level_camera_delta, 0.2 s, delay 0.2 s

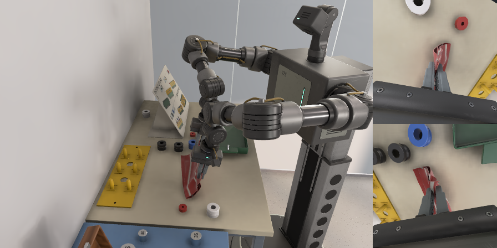R 57 744 1123, -21 98 1, 98 21 -2, 7. L 58 744 904, -21 98 2, -98 -21 2, 4. Base. Camera 838, 0 49 87, 100 0 0

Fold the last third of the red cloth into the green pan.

R469436494502488500498 L492435500503488499497 B500500500
